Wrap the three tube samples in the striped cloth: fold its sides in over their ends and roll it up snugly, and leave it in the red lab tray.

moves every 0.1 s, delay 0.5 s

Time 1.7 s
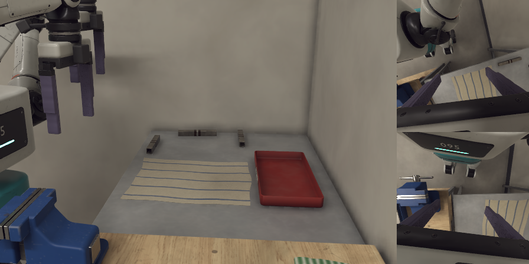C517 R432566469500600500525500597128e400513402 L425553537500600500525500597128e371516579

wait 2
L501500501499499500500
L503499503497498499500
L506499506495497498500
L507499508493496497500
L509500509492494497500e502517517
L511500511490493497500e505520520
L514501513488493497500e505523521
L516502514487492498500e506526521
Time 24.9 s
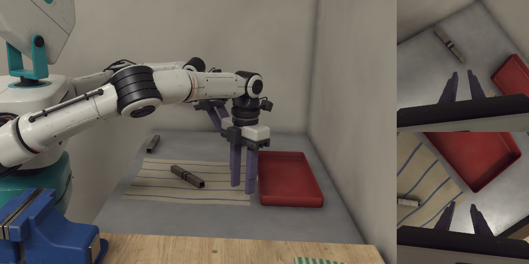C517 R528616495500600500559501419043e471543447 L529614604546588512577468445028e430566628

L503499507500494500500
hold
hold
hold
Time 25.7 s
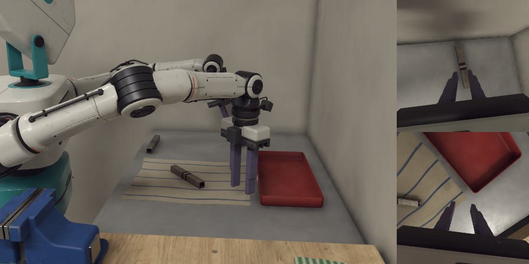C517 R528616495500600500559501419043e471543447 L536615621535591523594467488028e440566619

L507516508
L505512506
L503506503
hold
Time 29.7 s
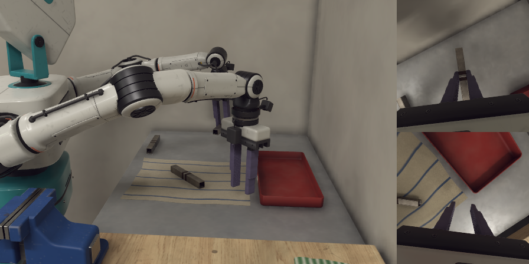C517 R528616495500600500559501419043e471543447 L522612614512596524589500455021e442561615

L490499464499528500500
L489499465500529500500
L489499464500529500500
L489500463499528500500
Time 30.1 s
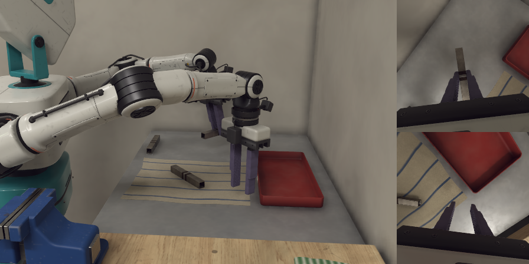C517 R528616495500600500559501419043e471543447 L518612598521596516561500421021e438561620

L489500464499528500500
L489500464500529500500
L488499464500529500500
L488499464500528501500
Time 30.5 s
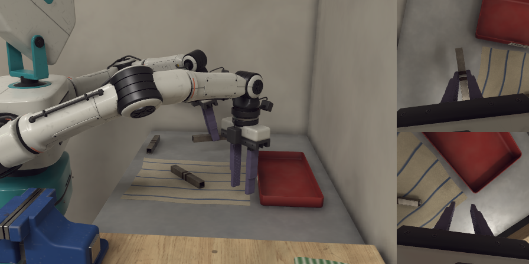C517 R528616495500600500559501419043e471543447 L514612582526596506521500402021e437562621

L488499465500528500500
L488500465500529500500
L488502466499528500500
L490510471499523500500
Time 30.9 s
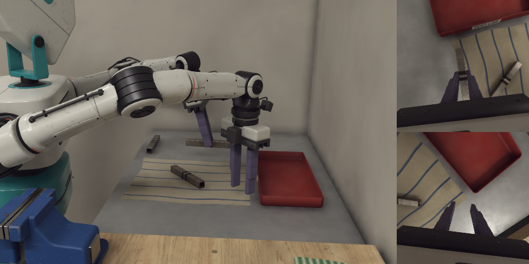C517 R528616495500600500559501419043e471543447 L509612566526596494477500403021e438564620

L492519479500517500500e506507493
L496523489500509500500e503508497
L499521497
L499519500
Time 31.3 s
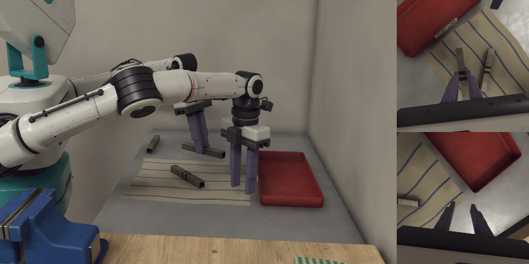C517 R528616495500600500559501419043e471543447 L504612550520597484437501422021e442565616

L500516501500500500500
L500509501
L500503500
hold
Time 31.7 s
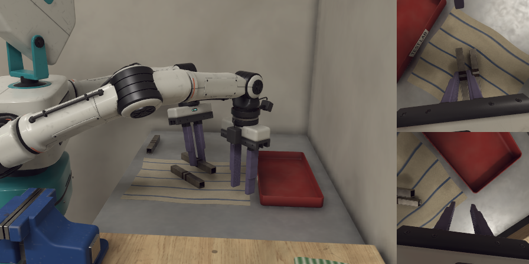C517 R528616495500600500559501419043e471543447 L500619540515597479419500442021e445568613

hold
L500500501500500500510
L500499500500500500507
L500499500
